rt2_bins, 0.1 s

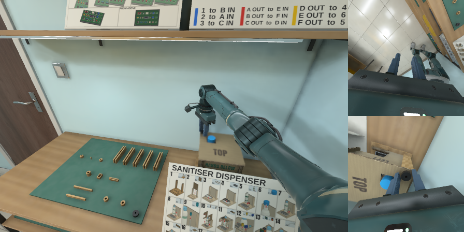R 613 -420 231, 0 0 -100, 100 -8 0, 32. L 308 350 430, 0 0 -100, 0 -100 0, 31. Base. Head -24 30. Camera 112 -37 675, 79 -35 -50, -41 -91 0

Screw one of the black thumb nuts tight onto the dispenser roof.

0 128 128 128 128 128 167 182 128 128 128 128 128 128 184 128 128 128 128 128
